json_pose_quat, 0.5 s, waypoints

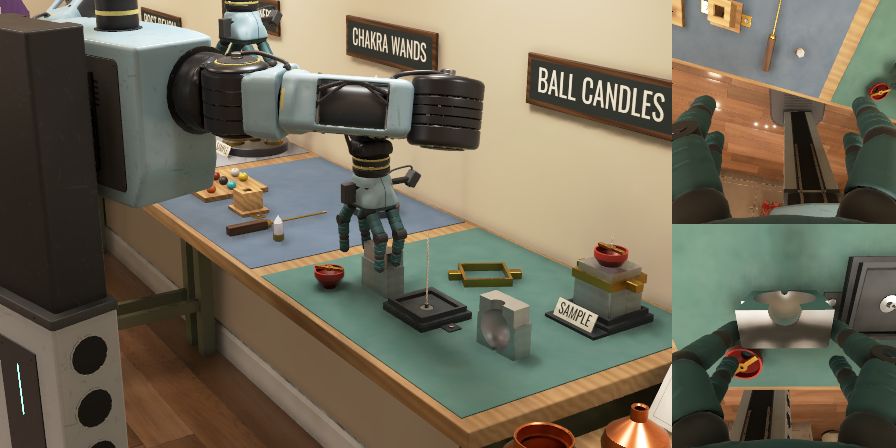R 354 -221 70, 0 0 -100, -27 -96 0, 67, tips 18 -41 131, 19 43 131, -19 52 131, -19 -52 131. L 385 109 295, 0 0 -100, 0 -100 0, 112, tips 19 66 131, 19 -66 131, -19 -66 131, -19 66 131. Camera -776 -1222 643, 68 65 -33, 69 -73 -1
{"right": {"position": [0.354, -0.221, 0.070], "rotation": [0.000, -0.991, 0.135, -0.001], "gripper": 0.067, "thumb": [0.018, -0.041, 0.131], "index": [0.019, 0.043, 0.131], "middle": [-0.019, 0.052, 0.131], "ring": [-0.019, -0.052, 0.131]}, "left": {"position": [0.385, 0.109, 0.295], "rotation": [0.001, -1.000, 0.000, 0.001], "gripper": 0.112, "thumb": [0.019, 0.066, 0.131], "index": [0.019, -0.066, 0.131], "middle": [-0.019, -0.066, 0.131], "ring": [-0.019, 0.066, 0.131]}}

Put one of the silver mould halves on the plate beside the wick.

{"right": {"gripper": 0.050, "thumb": [0.019, -0.029, 0.131], "index": [0.019, 0.026, 0.130]}, "left": {"rotation": [0.001, -1.000, 0.000, 0.000]}}
